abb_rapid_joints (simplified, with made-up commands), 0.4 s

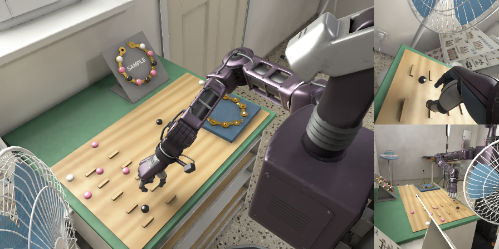R joints 81 25 -107 117 45 -48 49, 398 73 58, 0 -1 -100, 50 87 -1, 20, tips 12 17 104, 13 62 105, 5 36 62, -8 34 56, -18 33 50. Torso joints 580. Base. Camera 18 370 793, 45 -54 -71, -77 -64 0
MoveAbsJ [80.6,24.8,-106.9,116.7,44.9,-48.1,48.8], v10, fine, tool0;
g_MoveTo 19.5;
Set_thumb [12.3,16.8,104.4];
Set_index [12.6,61.9,105.3];
Set_middle [5.0,36.0,62.3];
Set_ring [-8.4,33.9,55.5];
Set_little [-18.4,32.9,49.6];
Set_torso [580.4];
Set_base [0.0,0.0,0.0];

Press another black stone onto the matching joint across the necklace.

MoveAbsJ [76.4,16.0,-105.8,111.7,40.8,-51.5,52.9], v150, fine, tool0;
g_MoveTo 19.4;
Set_thumb [12.5,17.1,104.4];
Set_index [12.5,61.9,105.3];
Set_middle [4.9,36.3,62.2];
Set_little [-18.1,32.9,49.2];
